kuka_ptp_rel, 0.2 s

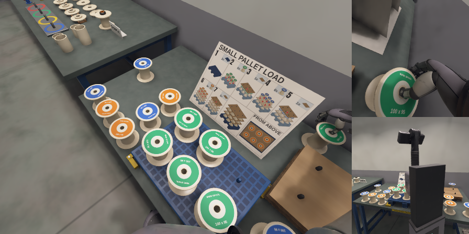R joints 91 69 65 38 -44 -56 -60, 492 -562 88, -10 -5 -99, 96 26 -11, 40, tips 13 11 104, 17 63 105, 4 64 105, -10 64 102. Torso joints 714. Base. Camera 122 2 635, 57 4 -82, 7 -100 0

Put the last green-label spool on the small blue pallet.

GRIP(37.2)
SET_index({index_x 0.0, index_y -3.1, index_z 0.0})
SET_middle({middle_x 0.0, middle_y -2.1, middle_z 0.2})
SET_ring({ring_x 0.0, ring_y -4.1, ring_z 0.0})
